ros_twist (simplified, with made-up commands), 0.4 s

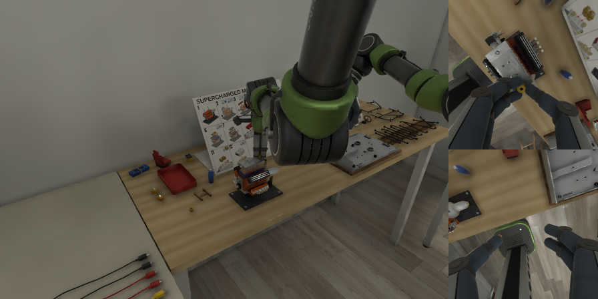R 444 -267 1011, 0 0 -100, -24 -97 0, 65, tips 0 -42 145, 12 40 146, -12 40 146. L 540 -31 942, 1 0 -100, 78 -63 1, 3, tips 0 11 146, 12 -9 147, -12 -8 147. Base. Camera -102 480 1421, 75 -44 -50, -52 -85 -3

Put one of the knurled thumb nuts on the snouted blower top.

right_twist: {linear: {x: 0.000, y: 0.000, z: 0.000}, angular: {x: 0.00, y: 0.00, z: 0.00}}
right_gripper: {position: 0.065}
right_thumb: {thumb_x: 0.000, thumb_y: 0.000, thumb_z: 0.000}
right_index: {index_x: 0.000, index_y: 0.000, index_z: 0.000}
right_middle: {middle_x: 0.000, middle_y: 0.000, middle_z: 0.000}
left_twist: {linear: {x: -0.006, y: -0.002, z: -0.005}, angular: {x: 0.00, y: 0.03, z: -1.83}}
left_gripper: {position: 0.000}
left_thumb: {thumb_x: 0.000, thumb_y: -0.001, thumb_z: -0.002}
left_index: {index_x: 0.000, index_y: -0.001, index_z: -0.001}
left_middle: {middle_x: 0.000, middle_y: -0.001, middle_z: -0.001}
cmd_vel: {linear: {x: 0.000, y: 0.000}, angular: {z: 0.000}}
